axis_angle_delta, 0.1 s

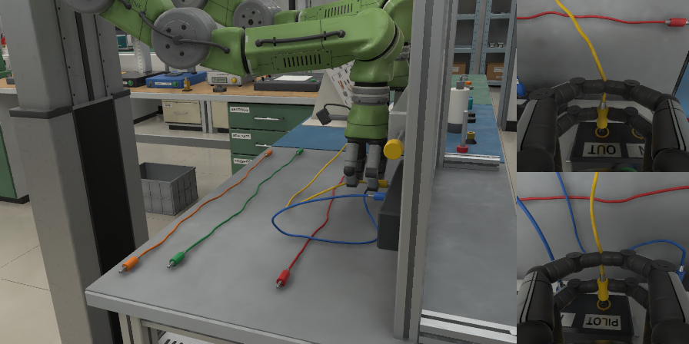R 582 -79 83, -1 -9 -100, 1 100 -9, 0, tips 18 -6 129, 18 4 129, -18 11 129, -18 -12 128. L 582 201 123, -1 0 -100, -2 100 0, 0, tips 18 6 129, 18 -4 129, -18 -11 128, -18 11 128. Base. Camera 719 -853 395, -38 86 -33, 92 39 -5

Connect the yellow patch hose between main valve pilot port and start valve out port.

right position: 0.8 0.0 0.1; rotation: -0.11 -0.96 -0.24 0.1; thumb: 0.0 1.6 -1.2; index: 0.0 -2.6 -2.1; middle: 0.0 -2.6 -2.0; ring: 0.0 2.7 -1.8
left position: 0.8 0.1 0.1; rotation: 0.16 -0.96 -0.23 0.1; thumb: 0.0 -1.6 -1.3; index: 0.0 2.5 -2.1; middle: 0.0 2.6 -1.9; ring: 0.0 -2.6 -1.8
base: 0.0 0.0 0.0
